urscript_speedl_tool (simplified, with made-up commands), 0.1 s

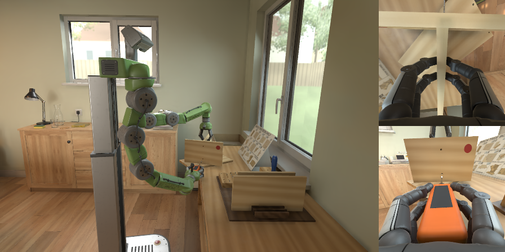R 57 580 1369, 27 -1 96, 96 1 -27, 32, tips 19 -24 146, 18 24 146, -18 26 146, -18 -25 145. L 134 455 1642, 2 100 1, -96 2 27, 7, tips 19 11 145, 18 -12 145, -18 -12 145, -18 11 145. Base. Camera 1362, 0 20 98, 100 -1 0

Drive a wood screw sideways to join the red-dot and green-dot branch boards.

right: speedl(in_tool([0.000, 0.000, 0.000, 0.00, 0.00, 0.00]), a=5)
right: rq_move(221)
right: set_thumb([0.000, 0.000, 0.000])
right: set_index([0.000, 0.000, 0.000])
right: set_middle([0.000, 0.000, 0.000])
right: set_ring([0.000, 0.000, 0.000])
left: speedl(in_tool([0.000, 0.000, 0.000, 0.00, 0.00, 0.00]), a=5)
left: rq_move(255)
left: set_thumb([0.000, 0.000, 0.000])
left: set_index([0.000, 0.000, 0.000])
left: set_middle([0.000, 0.000, 0.000])
left: set_ring([0.000, 0.000, 0.000])
set_base([0.000, 0.000, 0.00])
